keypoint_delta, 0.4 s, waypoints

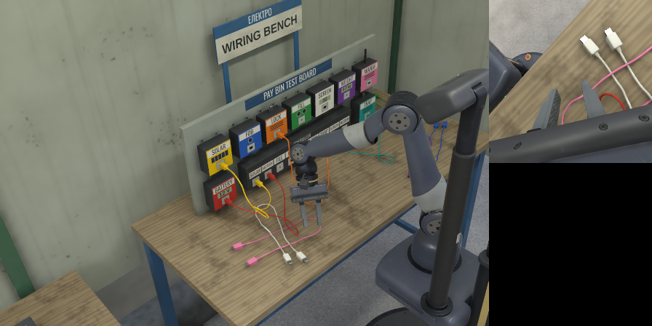R 115 1173 1281, 6 87 -50, -99 -1 -12, 34. Base. Camera 1242, -5 58 81, 100 8 0

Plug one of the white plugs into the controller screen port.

R420518423544495526557494486 B500500500
